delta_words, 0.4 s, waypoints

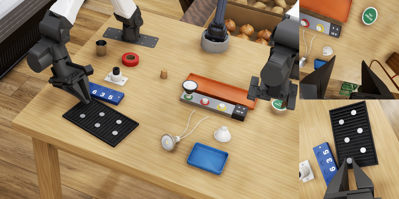R -134 1020 1128, 35 91 -24, -59 2 -81, 15. L 391 929 1050, -3 100 -6, 96 2 -29, 75. Camera 1054, 4 67 74, 100 -6 0

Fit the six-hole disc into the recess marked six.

R right 10 up 20 away 30 tipaway 2 ccw 7 tipleft 9 close 1
